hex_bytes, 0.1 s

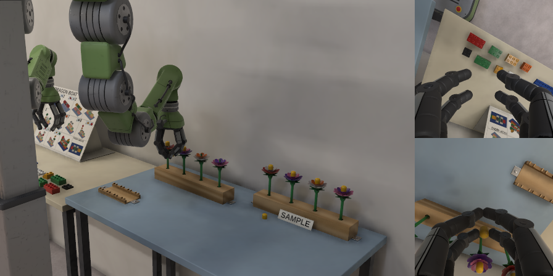R -120 515 1523, 0 100 -1, -96 0 28, 0, tips 18 -7 146, 18 6 146, -18 14 146, -18 -14 146. L -584 477 1718, 0 100 0, -96 0 28, 36, tips 18 26 147, 18 -26 147, -18 -25 147, -18 26 147. Base. Camera 1453, 0 29 96, 100 -1 0

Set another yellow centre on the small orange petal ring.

74F73A78A7FB7FA91DFFF800800800800800800800800800800800800800800800800800800B60800800800800800800800800800800800800800800800
